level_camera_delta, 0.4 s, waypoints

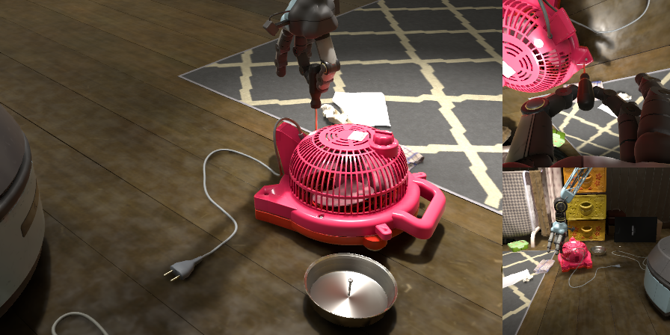R 138 486 1122, 15 99 3, -45 5 89, 19, tips 0 -24 175, 30 94 176, 0 18 177, -30 94 176. Camera 707, 1 53 85, 100 -1 0

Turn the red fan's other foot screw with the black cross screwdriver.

R504500502504582497485t500513496i500500500m500477491r500500500
